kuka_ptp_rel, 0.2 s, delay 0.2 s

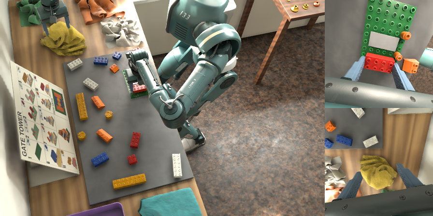R joints 101 29 -94 64 -82 95 -60, 582 -202 215, 1 0 -100, 99 10 1, 82. L joints 79 36 -96 126 76 -85 -4, 322 94 46, 0 -1 -100, -100 8 0, 63. Torso joints 341. Base. Camera 626 933 1373, -23 -45 -86, -92 38 5

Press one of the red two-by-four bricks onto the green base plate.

R: PTP_REL {A1 -0.06, A2 -0.12, A3 -0.02, A4 -0.26, A5 0.00, A6 0.00, A7 -0.14}
L: PTP_REL {A1 -0.79, A2 -0.15, A3 -0.61, A4 -0.54, A5 -1.06, A6 0.58, A7 -0.18}
L: GRIP(52.7)
